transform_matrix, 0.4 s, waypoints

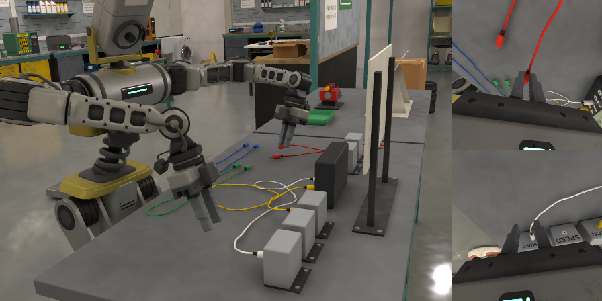R 546 -243 96, 34 6 -94, -19 98 0, 30. L 371 383 74, -10 -33 -94, 95 -31 0, 12. Base. Camera 1069 -899 491, -57 77 -29, 81 58 -4
right matrix: -0.922 -0.189 0.337 0.546 -0.179 0.982 0.061 -0.243 -0.342 -0.004 -0.940 0.096; gripper: 0.030
left matrix: 0.290 0.952 -0.103 0.371 0.894 -0.307 -0.325 0.383 -0.341 0.002 -0.940 0.074; gripper: 0.012
base: 0.000 0.000 0.000

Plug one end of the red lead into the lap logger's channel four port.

left matrix: -0.163 0.985 0.061 0.410 0.926 0.174 -0.336 0.325 -0.342 0.002 -0.940 0.076; gripper: 0.000
